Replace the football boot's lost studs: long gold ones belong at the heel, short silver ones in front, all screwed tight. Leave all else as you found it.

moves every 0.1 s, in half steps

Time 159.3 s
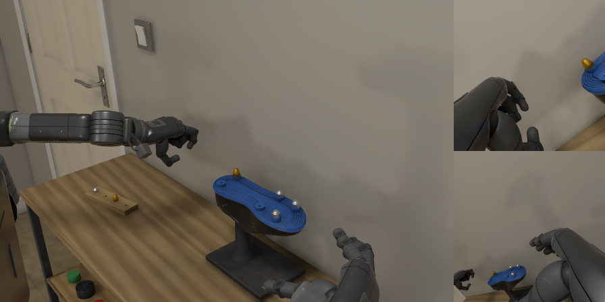C525 R521611387456522587584475549096t515488623i521606624m504606625r487607622l472604602e475655292 L464642537529587540427547450015t518474606i517432608m507456574r490460566l479461559e355609510

L415526564502472499500e443510465
L415528564500472500500
L417532564500472500500
L418532563500474500500
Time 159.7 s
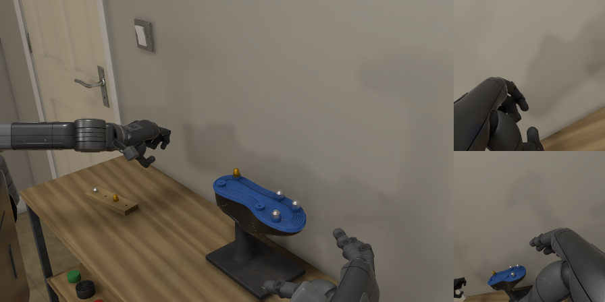C525 R521611387456522587584475549096t515488623i521606624m504606625r487607622l472604602e475655292 L447648550521587545439548437015t518474606i517432608m507456574r490460566l479461559e344610503

L418536563500474500500
L418538563497472499500e470516475
L421542564492472501500
L423544564484474502500
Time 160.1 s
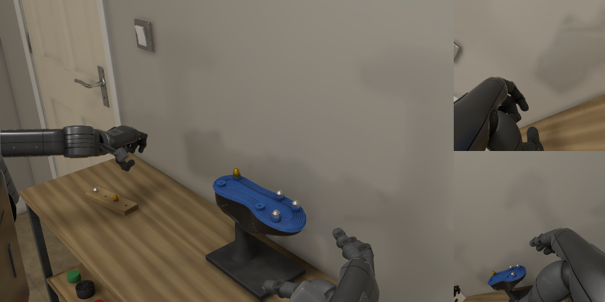C525 R520611387456522587584475549096t515488623i521606624m504606625r487607622l472604602e475655292 L430656564513589545452545425015t518474606i517432608m507456574r490460566l479461559e338612498

L421548564476474504500
L423548564470472504500
L425550565466472506500
L427552564465474504500e522484520
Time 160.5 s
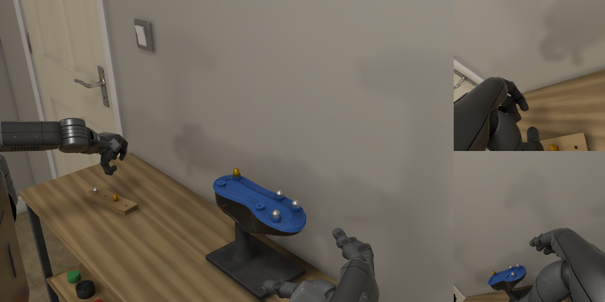C525 R520611387456522587584475549096t515488623i521606624m504606625r487607622l472604602e475655292 L414667576504597526466526409015t518474606i517432608m507456574r490460566l479461559e339608498

L427556562465474504500
L430558559467476503500
L433560556473480501500
L439560549479486501500
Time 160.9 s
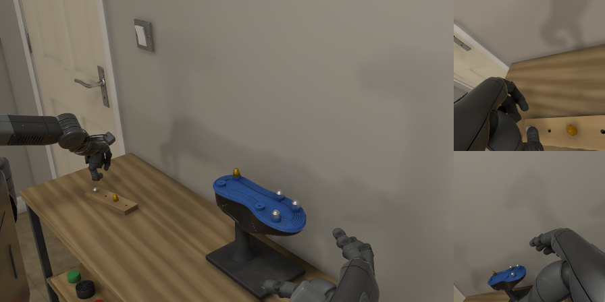C525 R521611387456522587584475549096t515488623i521606624m504606625r487607622l472604602e475656292 L399680588500600505480505402015t518474606i517432608m507456574r490460566l479461559e345606504

L447552542487490500500
L457544534494494500500
L470532523
L480522516
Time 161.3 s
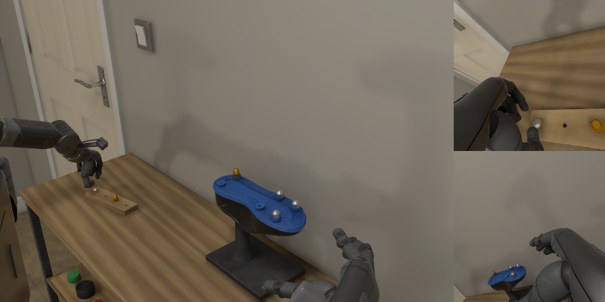C525 R521611387456522587584475549096t515488623i521606624m504606625r487607622l472604602e475656292 L391689594500600500484500401015t518474606i517432608m507456574r490460566l479461559e351607508

hold
L498502501
hold
L501498497
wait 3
L503496497
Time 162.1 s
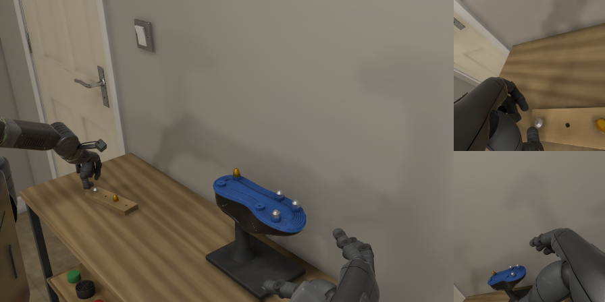C525 R521611387456522587584475549096t515488623i521606624m504606625r487607622l472604602e475656292 L390690594500600500484500401015t518474606i517432608m507456574r490460566l479461559e352607508

hold
hold
hold
L500506500
L501516502
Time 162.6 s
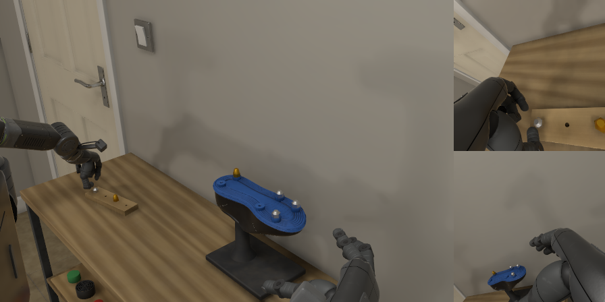C525 R521611387456522587584475549096t515488623i521606624m504606625r487607622l472604602e475656292 L390690594500600500484500401015t518474606i517432608m507456574r490460566l479461559e352607508

L500524500
L502526499
L501524497
Re498500501 L501518497e510510505
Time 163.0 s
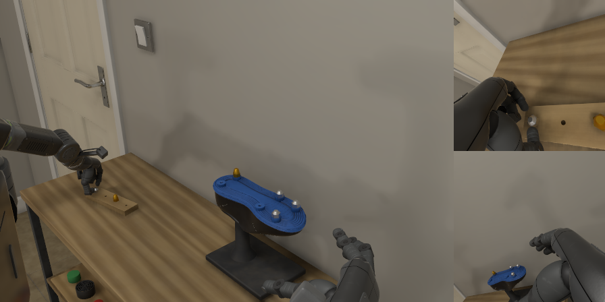C525 R521611387456522587584475549096t515488623i521606624m504606625r487607622l472604602e475656292 L390696595500600500484500401015t518474606i517432608m507456574r490460566l479461559e355608510

L501510497
L502504499
hold
L501500497499500503500i500499500
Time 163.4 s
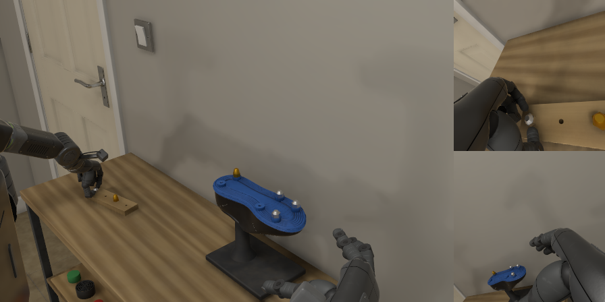C525 R521611387456522587584475549096t515488623i521606624m504606625r487607622l472604602e475655292 L390697595500600500484500401015t518474606i517432607m507456574r490460566l479461559e356609510

hold
hold
Lt500497500i500502501
Lt500495500i500504501
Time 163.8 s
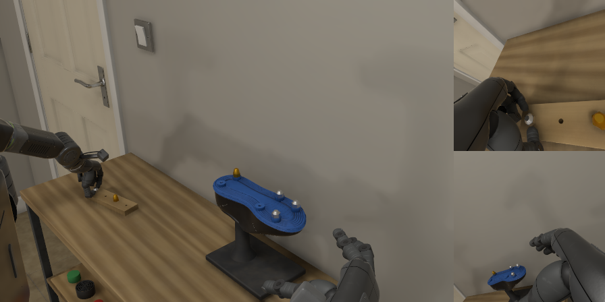C525 R521611387456522587584475549096t515488623i521606624m504606625r487607622l472604602e475655292 L390697595499600500484500401014t518473606i517433607m507456574r490460566l479461559e356609510

hold
Li501504501
Li501505500
Lt500499500
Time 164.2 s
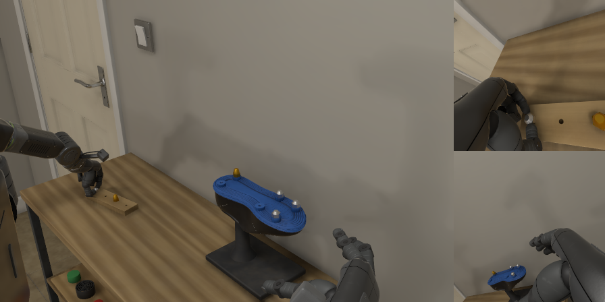C525 R521611387456522587584475549096t515488623i521606624m504606625r487607622l472604602e475655292 L390697595499600500484500401007t518469606i518438607m507456574r490460566l479461559e356609510

Lt500498500i500505500
Lt500497500i500504501
Lt500501500i500502501
L501500497t500499499i500501499m500500499
Lt501496498i501503498m500500497r500499498l500500498
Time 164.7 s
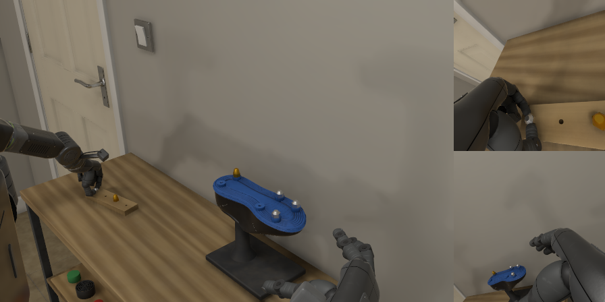C525 R521611387456522587584475549096t515488623i521606624m504606625r487607622l472604602e475655292 L390697595499600500484500401006t517469607i518441608m507456574r490460566l479461559e356609510

Lt501494497i501504497r500500497
Lm500500497l500500497
Lt500494498i501506498m500500497r500500497
Lt500495498m500500497r500500497l501500498
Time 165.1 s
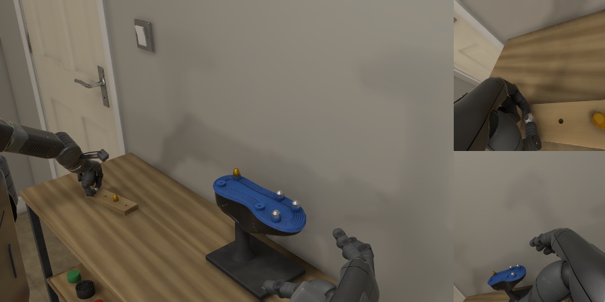C525 R520611387456522587584475549096t515488623i521606624m504606625r487607622l472604602e475655292 L390698595499600500484500401004t518467606i519440607m507456571r490460562l479460556e356609510

Lm500500497l501499498
Lm500500497r500500497l500499498
hold
L501498497m500500497r500499497l500500498
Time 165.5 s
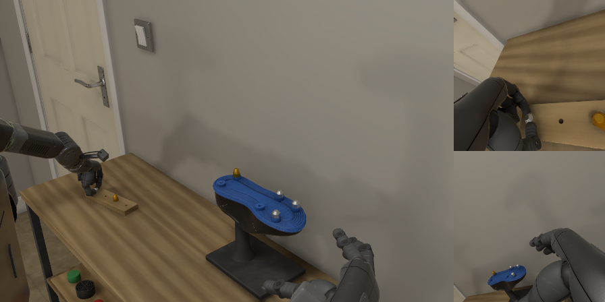C525 R521611387456522587584475549096t515488623i521606624m504606625r487607622l472604602e475655292 L390697595499600500484500401004t518467606i519440607m507456567r490460559l479459554e356609510

L501494497
L501488497m500500497l500499498
L502478499
L511466490m500499498r499499499
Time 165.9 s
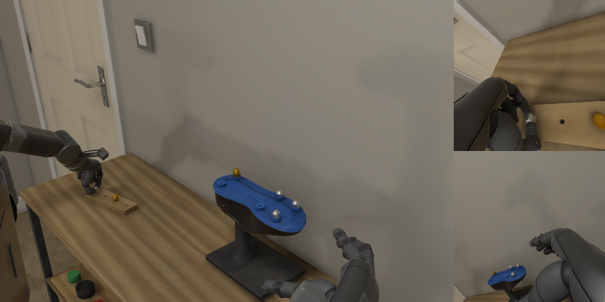C525 R521611387456522587584475549096t515488623i521606624m504606625r487607622l472604602e475655292 L390696595499600500484500401004t518467606i519441608m507456564r491459557l478459552e355609510

L525454474502500499500
L542440457506498500500
L555428446515498499500r500498499l500500499e453492470
L563424439523496498500e455502469
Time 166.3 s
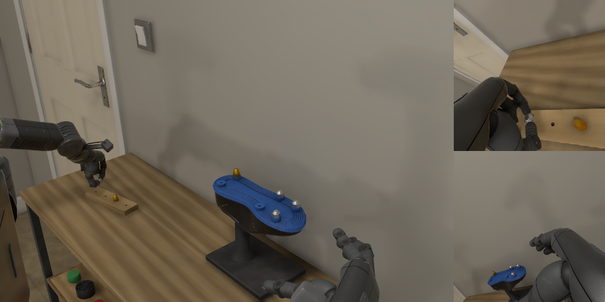C525 R521611387456522587584475549096t515488623i521606624m504606625r487607622l472604602e475655292 L397685588499600504485504401004t518467606i519441608m507455563r490458556l478458552e348606505

L566424434528492496500e459510470
L567428432533490492500e470514477
L569432431535490490500e479520482
L573436429533492486500
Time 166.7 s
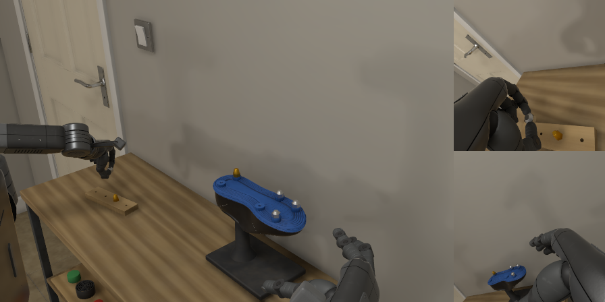C525 R520611387456522587584475549096t515488623i521606624m504606625r487607622l472604602e475655292 L410670575503596527491527404004t518467606i519441608m507455563r490457556l478458551e341609500

L572442428531492485500
L574444427528492484500
L576446426521492482500
L576450428511494483500
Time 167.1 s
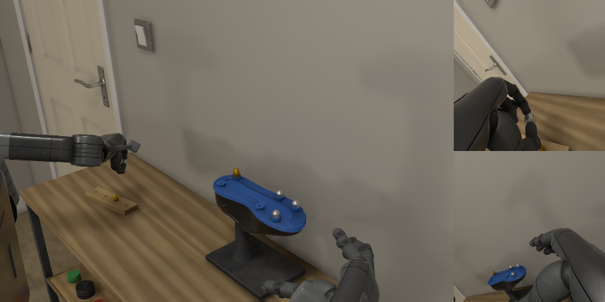C525 R521611387456522587584475549096t515488623i521606624m504606625r487607622l472604602e475656292 L425658562512588545501546411004t518467606i519441608m507455563r490457556l478458551e343612502

L576452428503494484500
L578454427496494484500
L580456427493494486500
L579458425491494486500
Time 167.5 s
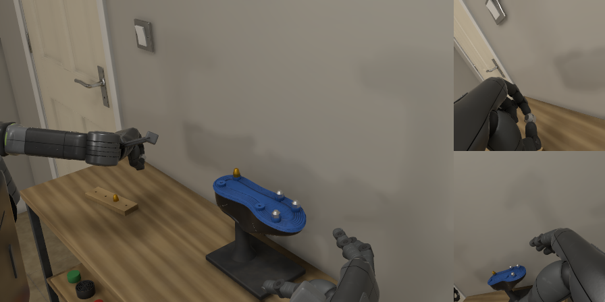C525 R521611387456522587584475549096t515488623i521606624m504606625r487607622l472604602e475655292 L440649548520587546510545411004t518467606i519441608m507455563r490457556l478458551e355611509

L579460425491494486500
L579464425491494486500
L580466427489494487500
L581470424483494489500
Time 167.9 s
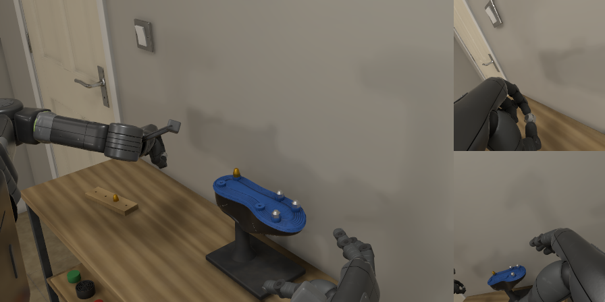C525 R521611387456522587584475549096t515488623i521606624m504606625r487607622l472604602e475656292 L456642533527587541518537409004t518467606i519441608m507455563r490457556l478458551e374607517

L582472426478494493500e617460518
Re498496501 L583474428473494501500e619450506
L584476427469494509500e622446497
L586482425469494513500
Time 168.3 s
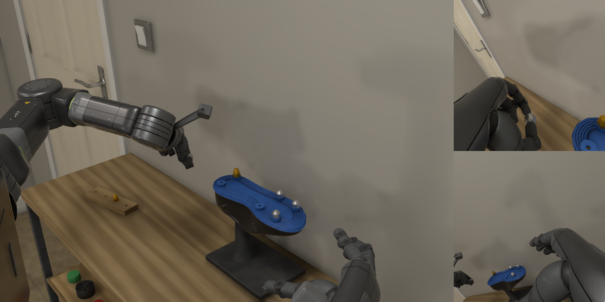C525 R521611387456522587584475549096t515488623i521606624m504606625r487607622l472604602e475655292 L473637518526593527523521405004t518467606i519441608m507455563r490457556l478458551e398598519

L587486422468492518500e625450475
L587492422469492522500e622438461
L588496424473492525500e622426444
L584502425478492523500e614432434
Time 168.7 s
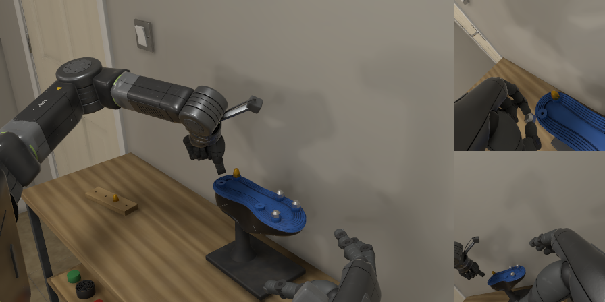C525 R521611387456522587584475549096t515488623i521606624m504606625r487607622l472604602e475655292 L490636502511599508527504404004t518467606i519441608m507455563r490457556l478458551e423586511

L578510427485494518500t500496498i501507496e605438424
L566516436490496514500e589458428
L555520446e571484443
L541520460497500503500e554504460
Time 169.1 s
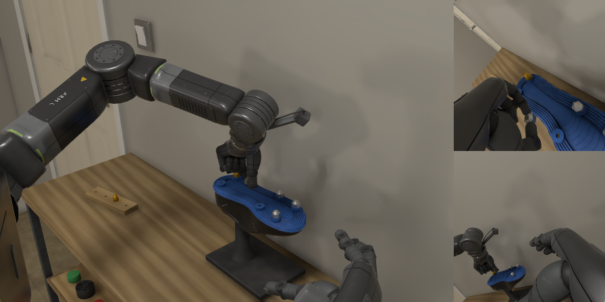C525 R521612387456522587584475549096t515488623i521606624m504606625r487607622l472604602e475655292 L504639489500600500530500405004t518467606i518441608m507455563r490457556l478458551e442577498

L527518473
L514512485
hold
hold
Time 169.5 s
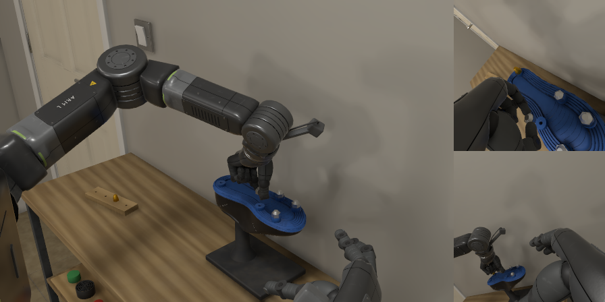C525 R521611387456522587584475549096t515488623i521606624m504606625r487607622l472604602e475655292 L508642485500600500530500405004t518467606i518441608m507455563r490457556l478458551e447578494

L498498501
hold
L498500501
L498508501
L496516501502498499500
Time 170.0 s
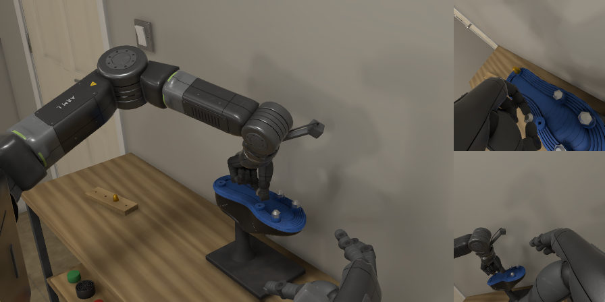C525 R521611387456522587584475549096t515488623i521606624m504606625r487607622l472604602e475655292 L509643485500600500530500405004t518467606i518441608m507455563r490457556l478458551e447579494

L496522501
L498520501
L498516501
L498510501
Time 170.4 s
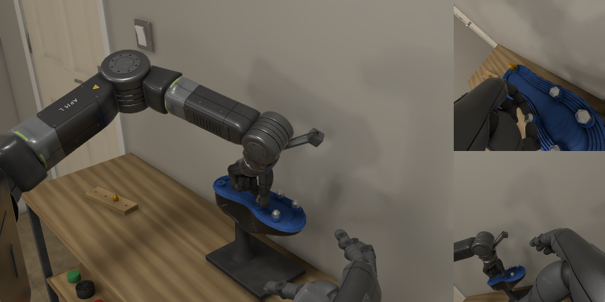C525 R521611387456522587584475549096t515488623i521606624m504606625r487607622l472604602e475655292 L508648485500600500530500405004t518467606i518441608m507455563r490457556l478458551e448581494

L498506501
L498504501
L497504499
L497504499
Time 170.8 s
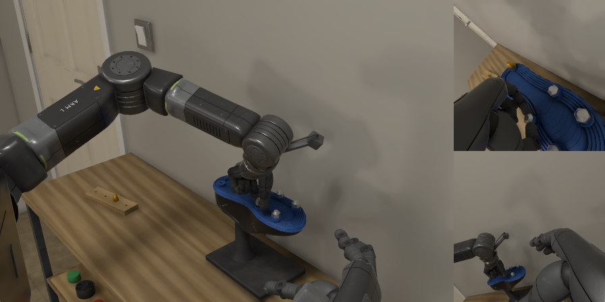C525 R521611387456522587584475549096t515488623i521606624m504606625r487607622l472604602e475655292 L508649485500600500531500405004t518467606i518441608m507455563r490457556l478458551e448582495

hold
hold
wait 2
L498498501500520500500
L499498503500544500500
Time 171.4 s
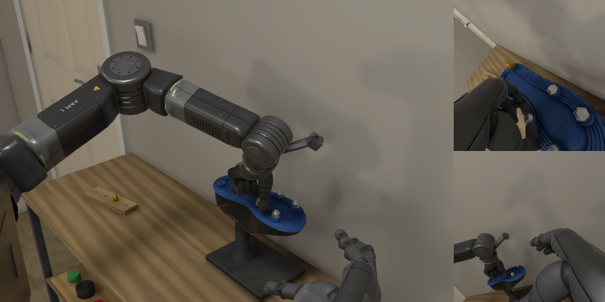C525 R521611387456522587584475549096t515488623i521606624m504606625r487607622l472604602e475655292 L508649485500600500526500404004t518467606i518441607m507455563r490457556l478458551e447582495

L499498503500576500500e451488536
L499498504500600500500
L501498504500614500500e416500557
L501498502500616500500
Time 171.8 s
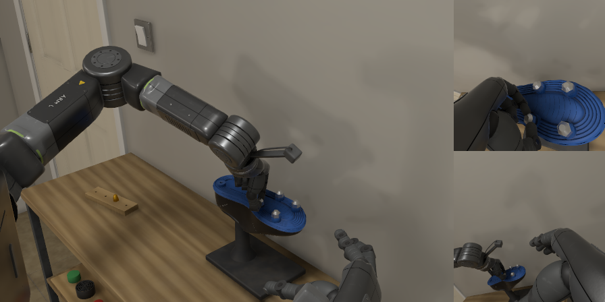C525 R521611387456522587584475549096t515488623i521606624m504606625r487607622l472604602e475655292 L509649486500600500464500407004t518467606i518441607m507455563r490457556l478458551e435581504

L501500502500616500500e407522555
L503498501500616500500
L502498499500608500500e424526536
L502498499499598498500
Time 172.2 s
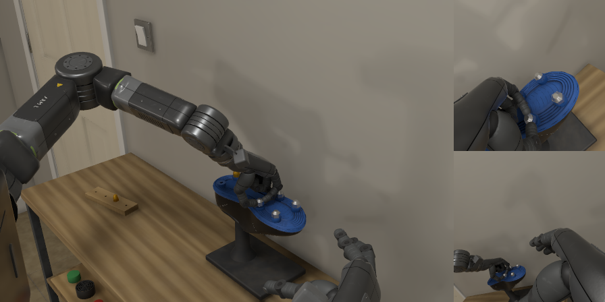C525 R521611387456522587584475549096t515488623i521606624m504606625r487607622l472604602e475655292 L509649486499600501409500459004t518467606i518441607m507455563r490457556l478458551e418586513

L501498497497592499500
L501498497498586501500
L501498497500580500500
L501496497501580497500
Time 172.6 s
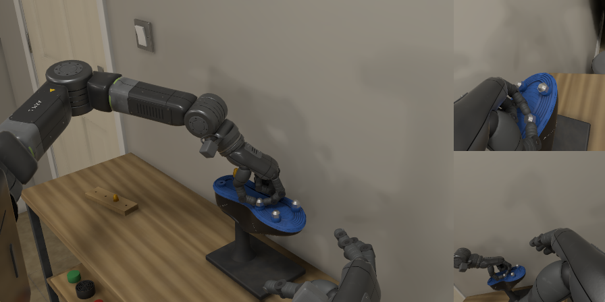C525 R521611387456522587584475549096t515488623i521606624m504606625r487607622l472604602e475655292 L510649486499600500402499518004t518467606i518441607m507455563r490457556l478458551e413590516

L501496497501582497500e517548505
Re500500500 L501496497500584500500e532560499
L499496496500594500500
L499496496500608500500
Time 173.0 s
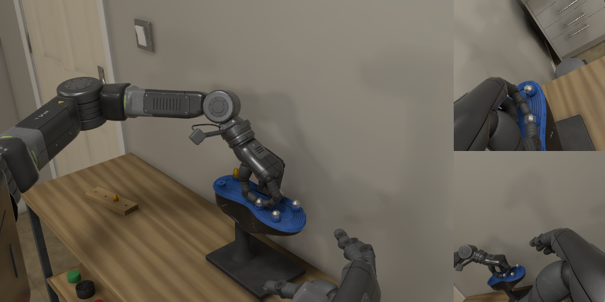C525 R521611387456522587584475549096t515488623i521606624m504606625r487607622l472604602e475655292 L510649486500600500428500570004t518467607i518441607m507455563r490457556l478458551e419599515

L499494496500602500500
L499494496500588500500
L497494497500556500500
L497494497500526500500
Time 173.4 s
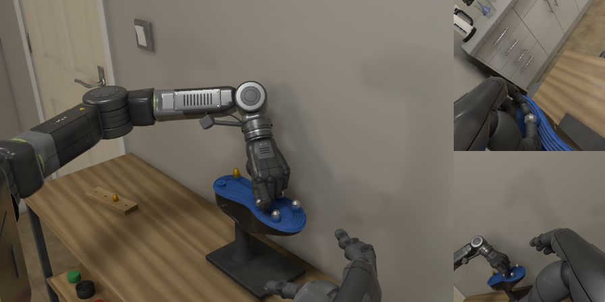C525 R521611387456522587584475549096t515488623i521606624m504606625r487607622l472604602e475655292 L510649485500600500479500598004t518467607i518441607m507455563r490457556l478458551e432602510

hold
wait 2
L497498499
hold
hold
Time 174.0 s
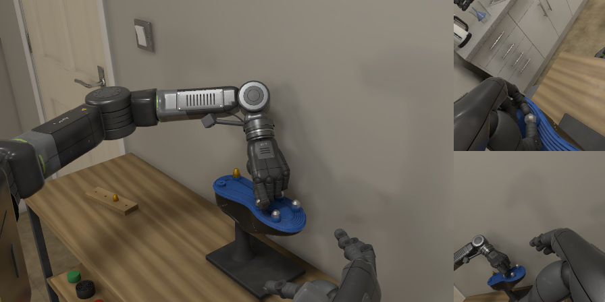C525 R521611387456522587584475549096t515488623i521606624m504606625r487607622l472604602e475655292 L510649485500600500482500598004t518467607i518441608m507455563r490457556l478458551e433602510

hold
L497496499500498500500t499497499i501505497
L497494499500496500500t500499500i501502499
L497494499500486500500t500501500i500499500
L498492501500470500500
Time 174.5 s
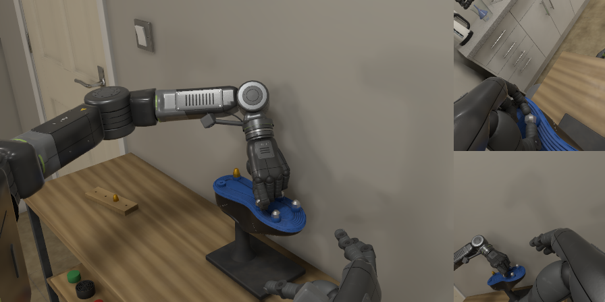C525 R521612387456522587584475549096t515488623i521606624m504606625r487607622l472604602e475655292 L510649485500600500478500597005t518468607i519440608m507455563r490457556l478458551e432602510

L498494501502438499500t500502500i499498500
L498496501502408499500t500503500i499497500
L496498501499398498500t500504500i499496500e419482529
L496498501499402498500t500502500i500497500
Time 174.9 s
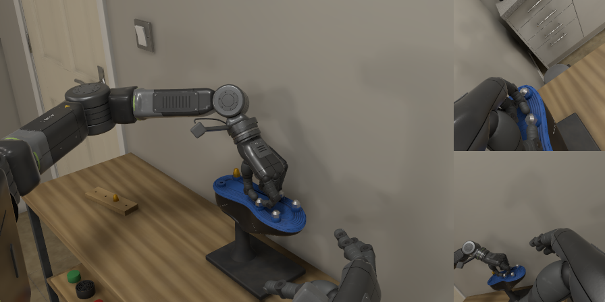C525 R521611387456522587584475549096t515488623i521606624m504606625r487607622l472604602e475655292 L510648486499600501431499572010t518471607i518437608m507455563r490457556l478458551e419601515

L497498499499408498500i500498500m500501505r500501502l500501501
L497500499499412498500m500502507r500502506l501502505
L497498499499414498500m500501509r500502504l500501504
L497498499499412498500t500500499r500501507l500501503
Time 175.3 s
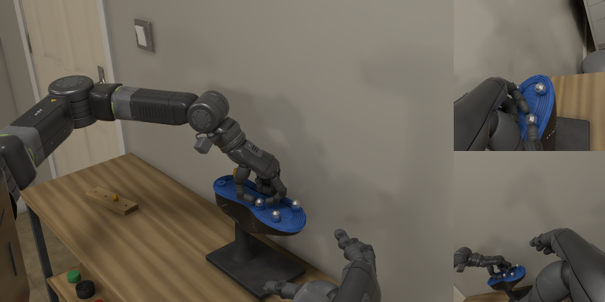C525 R521612387456522587584475549096t515488623i521606624m504606625r487607622l472604602e474655292 L509649486500600500402500519011t518472607i518435608m507457569r490459560l478460555e412597517

L497498499500410500500m500499504r500501505l500500502
L497498499500404500500r500501505
L497498499500396500500m499500502r500500502l501500502
L497500499500388500500r500500501e577484471
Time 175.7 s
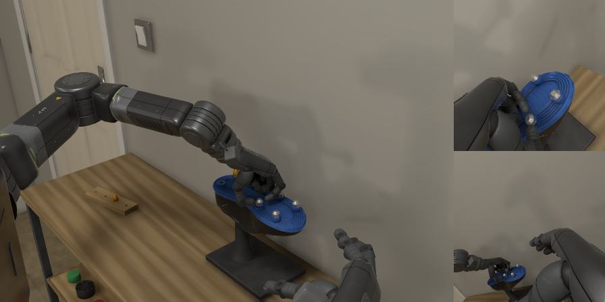C525 R521611387456522587584475549096t515488623i521606624m504606625r487607622l472604602e474655292 L509649486500600499411500455011t518472606i518435608m507456573r490460566l478460557e418596515

L497500497502382499500m500500501l500500502
L495500498503382501500l500500502e596484453
L497498497501382502500
L497500497501390502500e587486441
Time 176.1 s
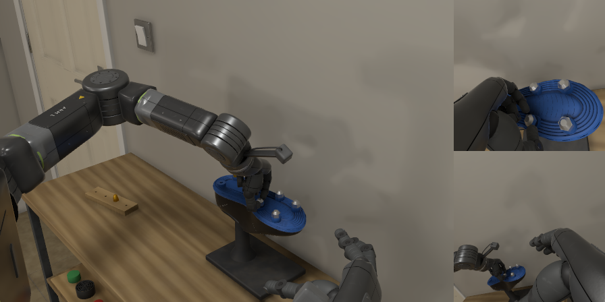C525 R521611387456522587584475549096t515488623i521606624m504606625r487607622l472604602e475655292 L509649486501600500470500404011t518472606i518435608m506456574r490460566l478460559e436593507

L496502495501408502500e570474445
L494498496501432502500e548466455
L495494498501462502500
hold
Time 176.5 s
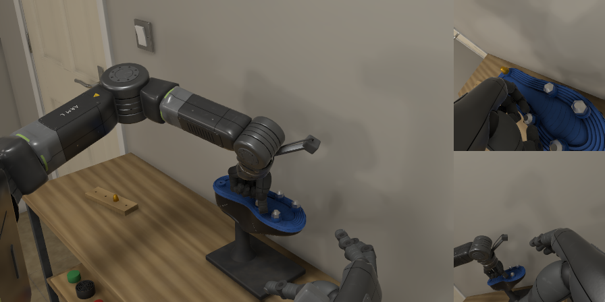C525 R521611387456522587584475549096t515488623i521606624m504606625r487607622l472604602e475655292 L509649485501600500519500402011t518472606i518435608m507456574r490460566l478460559e446588499

hold
L498500501
hold
hold
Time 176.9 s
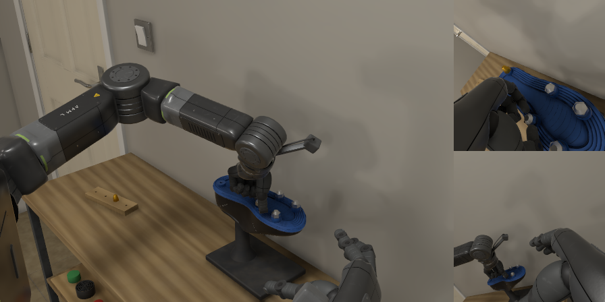C525 R521611387456522587584475549096t515488623i521606624m504606625r487607622l472604602e475655292 L508649485500600501520500402011t518472606i518435608m507456574r490460566l478460559e446588498

hold
L496498501
hold
L496498501
hold
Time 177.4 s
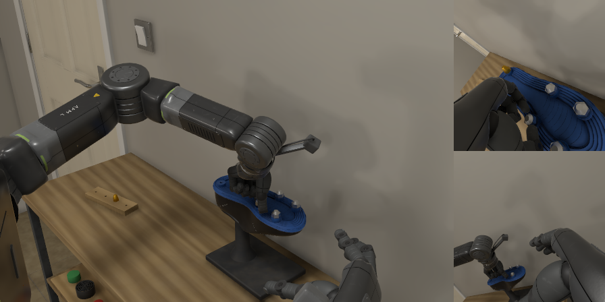C525 R521611387456522587584475549096t515488623i521606624m504606625r487607622l472604602e475655292 L508649486500600500520500402011t518472606i518435608m507456574r490460566l478460559e446588499

hold
L497498499500502500500t499496500i500505500e501494497
L497498499500504500500t499495500e496486499
L497498499500506500500t500496500e499484496
L497496499500506500500t500501500i500500499e499484496
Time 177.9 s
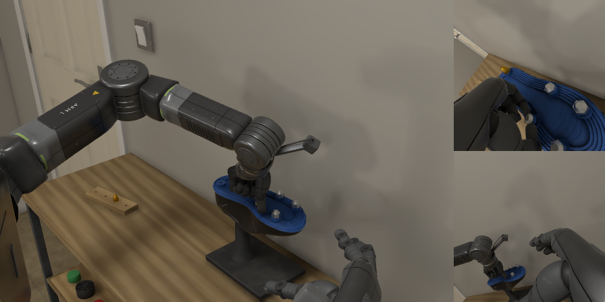C525 R521611387456522587584475549096t515488623i521606624m504606625r487607622l472604602e475655292 L508649485500600500517500402006t517469606i518439608m507456574r490460566l478460559e445586498

L498498501500506500500t501498498i501502498m500500498r500500499l501500499
L498498501499514498500t500495497i501506497m500500497r500500497l501500497
L499498503500550500500t501491496i502509496m500500497
L499496503500590500500i501507497m500500497r500500497
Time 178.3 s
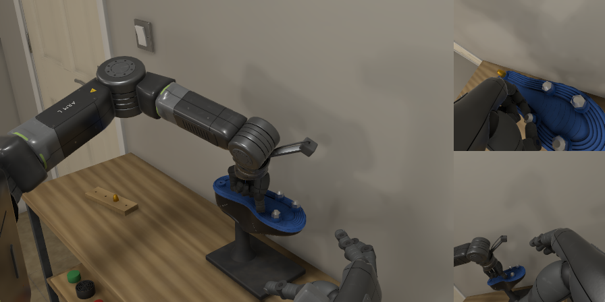C525 R521612387456522587584475549096t515488623i521606624m504606625r487607622l472604602e475655292 L508649486500600500502500400004t517468605i518441607m507456572r490460564l479460557e443585500

L499498504500612500500t501492497i501508497m500500497r500500497l500500498
L501498502500618500500m500500497l500500498
L501498502500618500500t500493497i501507497m500500497r500500497l500499498
L501498502498616501500t500495498i501506498m500500497r500500497l500499498e409522543
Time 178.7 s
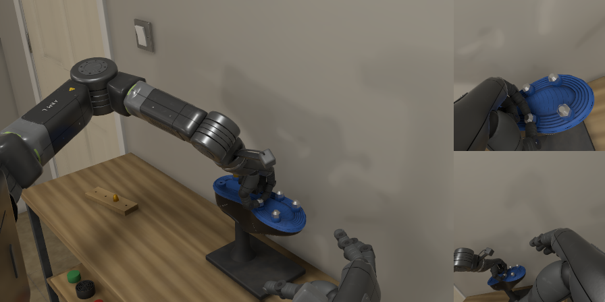C525 R521611387456522587584475549096t515488623i521606624m504606625r487607622l472604602e475655292 L509649486500600501431500428004t518467606i518441607m507456568r490460561l479460554e426588511

L500498500499608498500t500496498i501505498m500500497l500499498
L500498500499600498500t500497498i500504498m500500497r500499498l500499498
L499500498499594498500t500498499i500503499m500499498
L501498497500588500500t500500499i500503499m500499500r499498500
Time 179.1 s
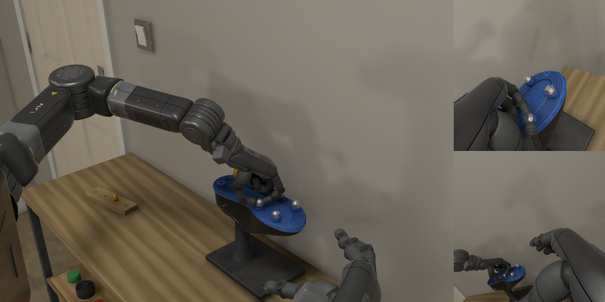C525 R521611387456522587584475549096t515488623i521606624m504606625r487607622l472604602e475655292 L509649486500600501400500491004t518467606i518440608m507456564r490459558l478459552e413592516

L501498497498582501500i500502499m500500502r499499501l500501502
L501498497498582501500m500501503r500500502
L501498497499582498500t500499500m500501503r500500502l501501502
Re499500498 L499498496499584498500t500497499i501505498m500500501r500500501e532544495
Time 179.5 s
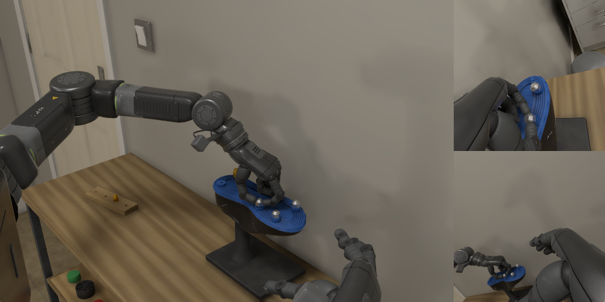C525 R521611387456522587584475549096t515488623i521606624m504606625r487607622l472604602e475655292 L510649486500600501411499546004t518468606i518440608m507456567r490459560l478460554e414596516

L499498496500594500500m500499498r500499498l500499499e551554488
L499500496500606500500t500496498m500500497l500499498
L499498496500602500500t500497499m500500497r500499497
L497498497500586500500
